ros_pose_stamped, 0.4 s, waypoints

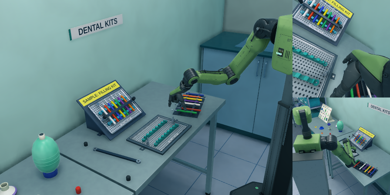R 460 -384 97, -3 12 -99, 34 -93 -13, 71, tips 15 -12 123, 15 105 124, 6 43 74, -10 40 66. Base. Camera 1248 887 917, -38 -81 -45, -90 44 -4
pose: {position: {x: 0.4602, y: -0.3841, z: 0.0975}, orientation: {x: -0.983, y: -0.174, z: 0.004, w: 0.064}}
gripper: {position: 0.0710}
thumb: {thumb_x: 0.0147, thumb_y: -0.0120, thumb_z: 0.1229}
index: {index_x: 0.0152, index_y: 0.1045, index_z: 0.1241}
middle: {middle_x: 0.0060, middle_y: 0.0434, middle_z: 0.0745}
ring: {ring_x: -0.0099, ring_y: 0.0398, ring_z: 0.0658}
base: {forward: 0.0000, left: 0.0000, turn_left: 0.000}

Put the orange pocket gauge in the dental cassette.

pose: {position: {x: 0.4597, y: -0.3841, z: 0.0979}, orientation: {x: -0.983, y: -0.169, z: 0.005, w: 0.064}}
gripper: {position: 0.0712}
thumb: {thumb_x: 0.0147, thumb_y: -0.0121, thumb_z: 0.1229}
index: {index_x: 0.0148, index_y: 0.1053, index_z: 0.1235}
middle: {middle_x: 0.0058, middle_y: 0.0433, middle_z: 0.0747}
ring: {ring_x: -0.0099, ring_y: 0.0393, ring_z: 0.0650}
base: {forward: -0.0407, left: 0.0035, turn_left: -0.174}
